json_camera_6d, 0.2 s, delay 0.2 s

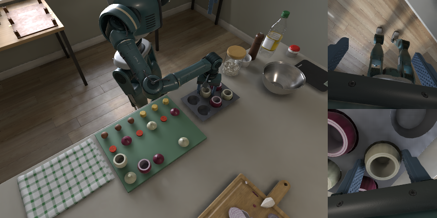R 221 -91 1061, 0 59 81, -98 -14 10, 65. L 253 -532 1034, 0 59 81, -39 74 -54, 110. Base. Camera 1748, 0 -59 -81
{"right": {"position": [0.221, -0.091, 1.061], "rotation": [-0.173, 0.793, -0.584, -0.985, -0.139, 0.103], "gripper": 0.065}, "left": {"position": [0.253, -0.532, 1.034], "rotation": [0.920, 0.313, -0.234, -0.391, 0.742, -0.544], "gripper": 0.110}, "base": [0.000, 0.000, 0.000]}

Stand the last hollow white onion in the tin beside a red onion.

{"right": {"position": [0.218, -0.104, 1.039], "rotation": [-0.173, 0.794, -0.583, -0.985, -0.139, 0.102], "gripper": 0.065}, "left": {"position": [0.253, -0.532, 1.034], "rotation": [0.920, 0.313, -0.234, -0.391, 0.742, -0.545], "gripper": 0.110}, "base": [0.000, 0.000, 0.000]}
